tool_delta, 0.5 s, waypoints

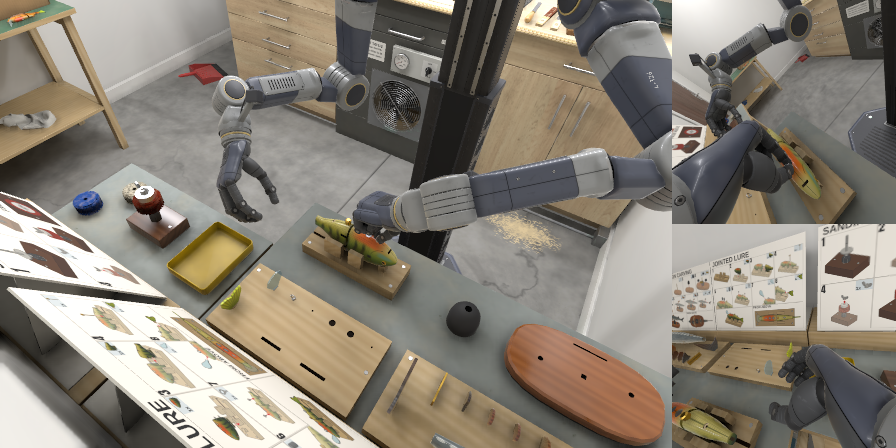R -132 583 560, 62 67 -41, -55 0 -84, 38, tips 15 20 124, 21 73 125, 4 73 125, -13 74 121, -28 76 110. L 91 591 496, -4 100 5, 62 6 -78, 0, tips 15 -40 123, 17 -51 125, 7 -44 67, -10 -40 60, -21 -39 54. Base. Camera 1569, 1 75 66, 100 -2 0

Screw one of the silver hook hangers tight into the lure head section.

R499500499501498500501t500500500m500500500r500499500l500500500 L500497500495505621501t501491497i501509496m500500496r499498497l500499498 B500500500
